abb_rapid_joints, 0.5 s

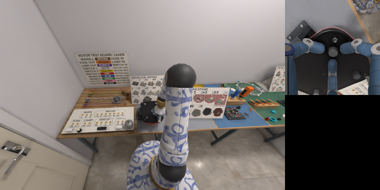R joints 17 27 -2 126 2 27 -121, 406 -115 906, 0 0 -100, -17 98 0, 32, tips 0 -24 133, 21 12 132, -20 12 133. Torso joints 585. Base. Head -15 45. Camera 18 130 1611, 68 -18 -71, -26 -97 0
MoveAbsJ [16.9,27.0,-1.8,125.9,2.4,27.3,-120.7], vmax, fine, tool0;
g_MoveTo 31.6;
Set_thumb [0.0,-24.2,132.8];
Set_index [20.5,11.8,132.3];
Set_middle [-20.3,11.9,132.7];
Set_torso [584.6];
Set_base [0.0,0.0,0.0];
Set_head [-15.1,45.1];

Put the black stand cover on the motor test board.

MoveAbsJ [17.1,28.2,-1.6,126.0,2.4,25.7,-120.6], vmax, fine, tool0;
g_MoveTo 26.4;
Set_thumb [0.0,-20.0,132.6];
Set_index [17.5,10.4,132.3];
Set_middle [-17.2,9.9,132.5];
Set_head [-14.9,45.0];
